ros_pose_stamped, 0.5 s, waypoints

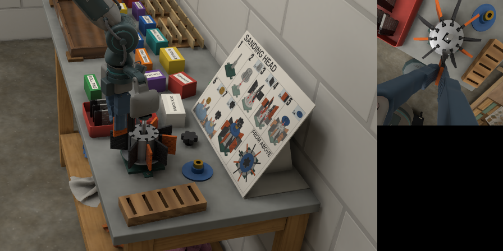R 581 -68 146, 0 0 -100, 28 -96 0, 5. Camera 291 -1296 993, 30 78 -55, 95 -31 8
pose: {position: {x: 0.5812, y: -0.0680, z: 0.1458}, orientation: {x: 0.990, y: 0.140, z: 0.002, w: 0.001}}
gripper: {position: 0.0046}

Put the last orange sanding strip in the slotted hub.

pose: {position: {x: 0.5835, y: -0.0685, z: 0.1227}, orientation: {x: 0.990, y: 0.140, z: 0.001, w: 0.001}}
gripper: {position: 0.0000}
